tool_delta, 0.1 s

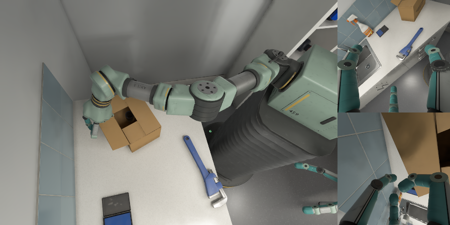R -212 699 247, -35 90 -27, 88 22 -42, 9, tips 0 0 147, 16 9 109, -16 10 108. L 457 572 17, -76 65 4, 5 0 100, 142, tips 0 82 147, 71 -41 147, -71 -41 147. Camera 909, 9 91 41, 100 -10 0

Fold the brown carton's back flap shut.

R504502510500500500499t500500500i500500500m500500500 L500500500500500500500
